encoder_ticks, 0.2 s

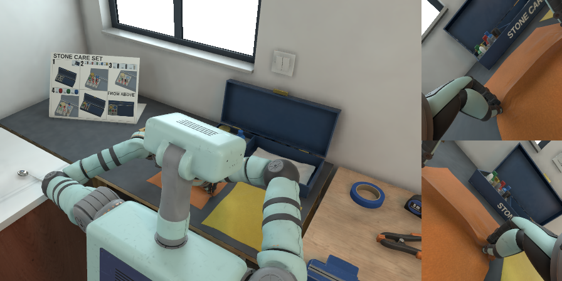R joints 119 8 -95 86 -145 95 -96, 478 159 15, 10 -1 -100, 99 -4 10, 0, tips 13 32 105, 17 43 106, 3 41 106. L joints 17 70 3 124 77 -85 59, 488 359 14, 10 -1 -100, -99 5 -10, 0, tips 14 -29 104, 18 -40 105, 4 -42 105. Torso joints 179. Base. Camera -281 -297 849, 70 42 -57, 54 -84 3
3405,2141,965,3028,396,3131,956,0,13,32,105,17,43,106,3,41,106,2237,2843,2081,3459,2927,1085,2721,0,14,-29,104,18,-40,105,4,-42,105,179,0,0,2048

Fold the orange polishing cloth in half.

3404,2140,963,3027,395,3131,957,0,18,72,80,15,17,90,4,27,97,2237,2842,2080,3457,2925,1086,2719,0,18,-68,81,14,-16,89,5,-28,97,179,0,0,2048
